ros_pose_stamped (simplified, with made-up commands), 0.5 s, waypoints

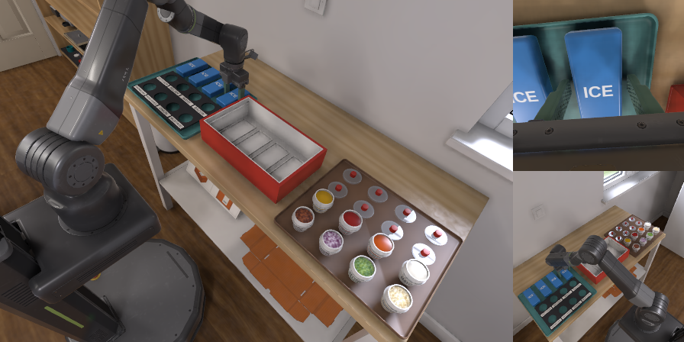R 670 146 23, 0 0 -100, 0 -100 0, 70. Base. Camera 55 -548 689, 48 42 -77, 72 -69 7
pose: {position: {x: 0.6699, y: 0.1457, z: 0.0229}, orientation: {x: -1.000, y: 0.000, z: 0.002, w: 0.002}}
gripper: {position: 0.0700}
base: {forward: 0.0000, left: 0.0000, turn_left: 0.000}

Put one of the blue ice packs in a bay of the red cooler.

pose: {position: {x: 0.6701, y: 0.1457, z: 0.0230}, orientation: {x: -1.000, y: 0.000, z: 0.002, w: 0.002}}
gripper: {position: 0.0480}
base: {forward: -0.0001, left: -0.0001, turn_left: 0.000}
